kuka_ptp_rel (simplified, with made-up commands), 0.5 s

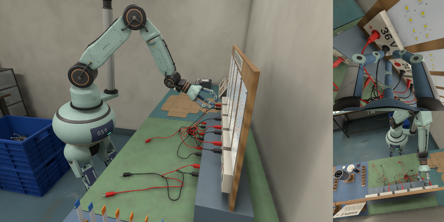R joints -40 36 114 33 -44 41, 536 359 191, 85 26 -45, 47 -76 45, 24, tips 0 -20 147, 17 10 147, -17 10 146. Torso joints 283. Base. Camera 860 -543 556, -52 75 -40, 82 57 -1

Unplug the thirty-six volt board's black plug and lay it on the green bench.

PTP_REL {A1 0.44, A2 0.63, A3 -0.77, A4 -1.58, A5 0.52, A6 0.50}
GRIP(22.3)
SET_thumb({thumb_x 0.0, thumb_y 1.1, thumb_z 0.0})
SET_index({index_x -0.9, index_y -0.7, index_z 0.0})
SET_middle({middle_x 0.5, middle_y -1.4, middle_z -0.3})
